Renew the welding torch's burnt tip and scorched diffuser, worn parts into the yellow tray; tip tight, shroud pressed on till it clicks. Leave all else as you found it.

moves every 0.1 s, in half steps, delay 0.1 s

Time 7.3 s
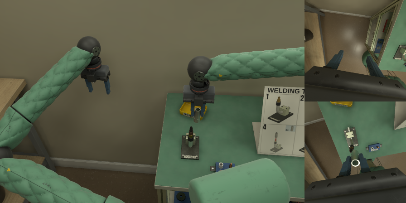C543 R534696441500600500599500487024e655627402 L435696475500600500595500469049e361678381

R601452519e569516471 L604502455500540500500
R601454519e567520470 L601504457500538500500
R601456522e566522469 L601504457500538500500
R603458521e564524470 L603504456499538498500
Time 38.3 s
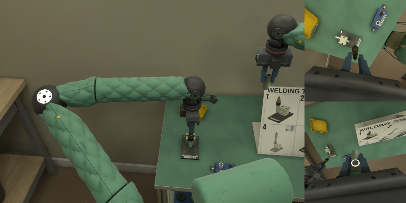C543 R595673454500600500599500487024e694639378 L524719439500600500488500401021e399659423

L499498498500610500500
L499498498500612500500e501538523
L499498498500612500500
L501498497500610500500e503536522
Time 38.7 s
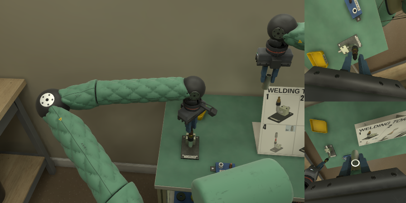C543 R595673454500600500599500487024e694639378 L524719439500600500414500449021e399669429

L501498497500612500500
L501498497502612499500e504540521
L501498497500612500500e504538521
L501498497500608500500
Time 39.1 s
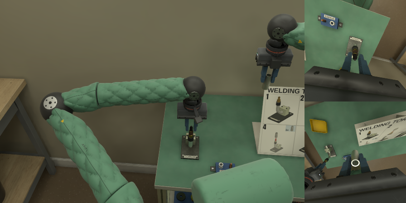C543 R595673454500600500599500487024e694639378 L524719439500600500404500528021e399676432

L502498499500576500500e506526516
L501498497500532500500
L501496497
L501498497500500500479
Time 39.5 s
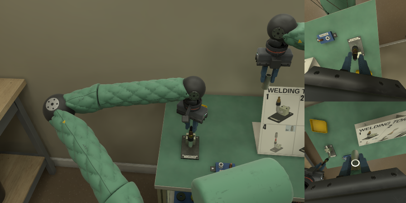C543 R595673454500600500599500487024e694639378 L524719439500600500419500558021e400678434

hold
hold
hold
L501498497500496500500
L501498497500464500500
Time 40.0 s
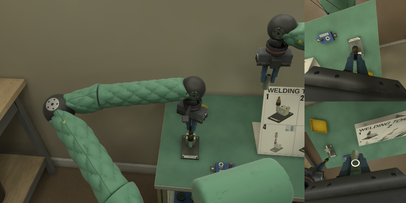C543 R595673454500600500599500487024e694639378 L524719439500600500419500558011e400678434

L501496497500420500500e500482493
L501496497500394500500
L499496498500392500500e500470486
L499496498500388500500
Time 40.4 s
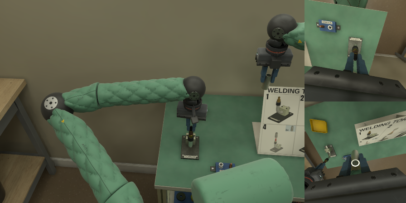C543 R595673454500600500599500487024e694639378 L524719439500600500400500503011e399673431

L499496498501390502500e503468486
L499496498501390502500
L499496498500388500500e503468486
L499496498500388500500
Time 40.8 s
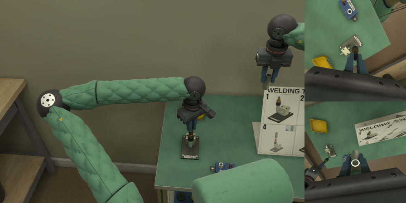C543 R595673454500600500599500487024e694639378 L524719439500600500429500430011e399666427

L499494498501388502500e507464486
L499494498501390502500
L498494497500388500500e508464483
L498494497500390500500
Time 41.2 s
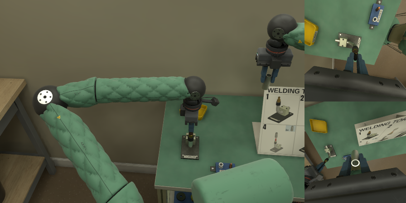C543 R595673454500600500599500487024e694639378 L524719439500600500503500400011e399658423

L498494497498388501500e511460481
L498494497498388501500
L498494497501388502500e514460481
L498494497501390502500e516456480
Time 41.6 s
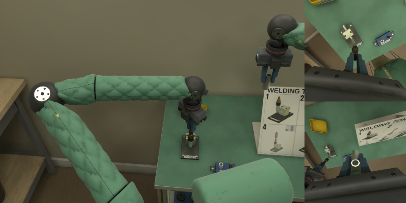C543 R595673454500600500599500487024e694639378 L524719439500600500575500434011e401649417

L499494496500390500500
L499492496498388501500e519456478
L499492496498390501500e522452476
L499492496500390500500e521452474
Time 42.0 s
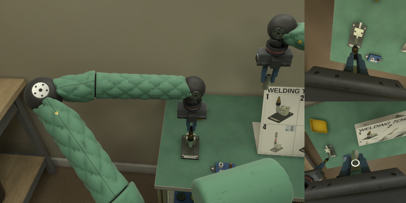C543 R595673455500600500599500487024e693639378 L524719439500600500599500511011e404639411

L499492496500392500500e523452473
L499492496500390500500e529450471
L499492496500390500500e531448467
L499492496500390500500e536446467
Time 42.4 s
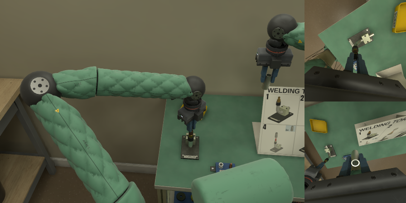C543 R595673454500600500599500487024e694639378 L524719439500600500560500580011e408628403

L501492497500394500500e538446467
L501492497501428502500
L501496497500470500500
L499498498500494500500
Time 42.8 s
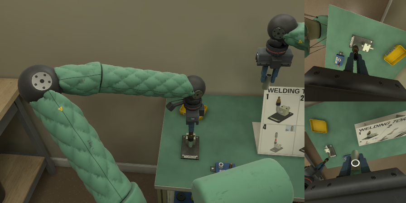C543 R595673454500600500599500487024e694639379 L524718439500600500502500600011e413620397

hold
L499496498500500500500
L499484498e494516516
L500470500500502500500e483530525
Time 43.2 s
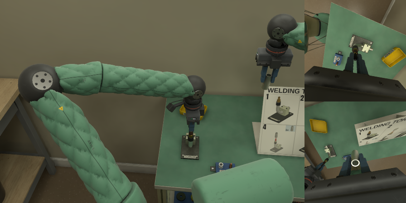C543 R595673455500600500599500487024e694639379 L524718439500600500501500600011e412621397

L502472521500504500500e490530533
L503482544500506500500
L506500570500506500500
L508516591500506500500
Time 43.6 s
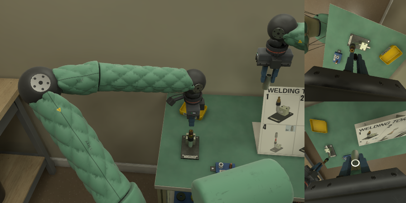C543 R595673454500600500599500487024e694639379 L525713446500600500504500600011e412625403

L509528597500506500500e536524562
L509532600e541524562
L509534597503506501500e539528563
L508536595503506501500e539532563
